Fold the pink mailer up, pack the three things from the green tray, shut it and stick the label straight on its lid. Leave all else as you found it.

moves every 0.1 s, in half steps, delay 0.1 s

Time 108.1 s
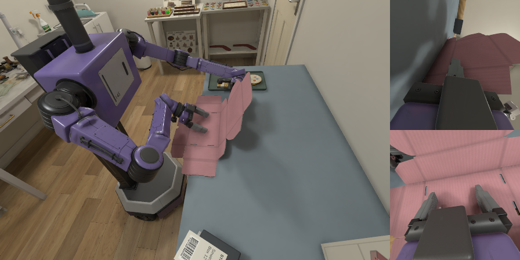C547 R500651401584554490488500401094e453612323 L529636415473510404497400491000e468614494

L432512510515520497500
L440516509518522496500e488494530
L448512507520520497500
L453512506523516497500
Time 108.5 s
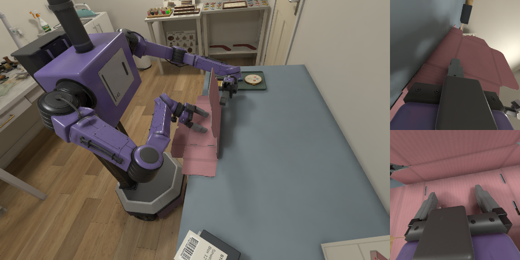C547 R500651401584554490488500401094e453612323 L518637417463518409493402483000e465613503

L458512506523512497500
L460514505523508497500
L465514505520502497500
L469516506515496497500
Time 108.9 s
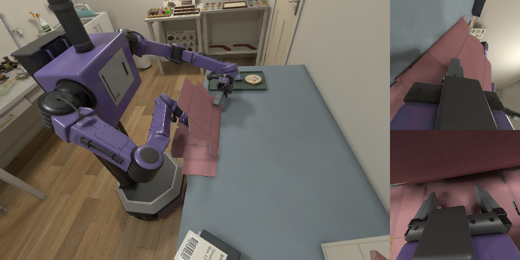C547 R500651401584554490488500401094e453612323 L511639417459531414490405471000e463611507

L477514503511494497500
L486510504507496499500
hold
L498506499
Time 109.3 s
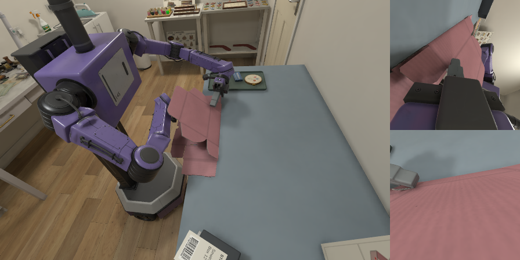C547 R500651401584554490488500401094e453612323 L507640418462537415489407465000e460609512

L511498497494504503500
L530488496481508505500e517516461
L551480492473506508500e527520444
L570484489468500507500e530520434
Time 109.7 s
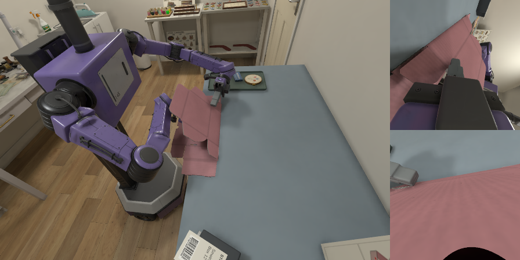C547 R500651401584554490488500401094e453612323 L509639418459532414489405470000e461610511

L581492486472492505500e527516435
L587504485478486502500
L589518484486484501500
L590524487491484500500
